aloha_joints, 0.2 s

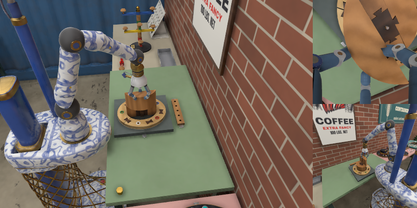R joints -5 11 21 118 -4 50 2, 407 157 223, 2 2 -100, 90 43 2, 51, tips 0 -31 145, 34 19 146, -25 16 145. Torso joints 583. Base. Camera 380 -859 1068, 8 74 -67, 99 -13 -2
[-0.093, 0.200, 0.358, 2.052, -0.076, 0.879, 0.043, 0.36, 0.000, -0.031, 0.145, 0.034, 0.019, 0.146, -0.025, 0.016, 0.145, 0.583, 0.000, 0.000, 0.000]

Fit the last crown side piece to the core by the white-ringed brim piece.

[-0.092, 0.205, 0.357, 2.060, -0.076, 0.865, 0.042, 0.25, 0.001, -0.025, 0.143, 0.012, 0.005, 0.137, -0.015, 0.019, 0.143, 0.583, 0.000, 0.000, 0.000]
